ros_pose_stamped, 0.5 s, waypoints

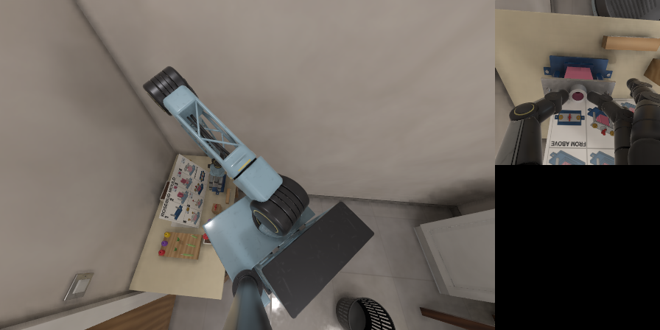R 550 37 111, 12 15 -98, -77 64 0, 32, tips 0 -28 175, 30 96 176, 0 27 178, -30 95 176. Base. Camera -5 165 1181, 41 -29 -86, -58 -82 0
pose: {position: {x: 0.5499, y: 0.0370, z: 0.1107}, orientation: {x: -0.422, y: 0.902, z: 0.042, w: 0.084}}
gripper: {position: 0.0318}
thumb: {thumb_x: 0.0000, thumb_y: -0.0277, thumb_z: 0.1754}
index: {index_x: 0.0303, index_y: 0.0956, index_z: 0.1756}
middle: {middle_x: 0.0000, middle_y: 0.0274, middle_z: 0.1777}
ring: {ring_x: -0.0303, ring_y: 0.0946, ring_z: 0.1762}
base: {forward: 0.0000, left: 0.0000, turn_left: 0.000}

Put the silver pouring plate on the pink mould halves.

pose: {position: {x: 0.5484, y: 0.0353, z: 0.1294}, orientation: {x: -0.422, y: 0.902, z: 0.039, w: 0.076}}
gripper: {position: 0.0381}
thumb: {thumb_x: 0.0000, thumb_y: -0.0304, thumb_z: 0.1754}
index: {index_x: 0.0303, index_y: 0.1010, index_z: 0.1732}
middle: {middle_x: 0.0000, middle_y: 0.0301, middle_z: 0.1778}
ring: {ring_x: -0.0303, ring_y: 0.0999, ring_z: 0.1732}
base: {forward: 0.0002, left: 0.0000, turn_left: 0.000}
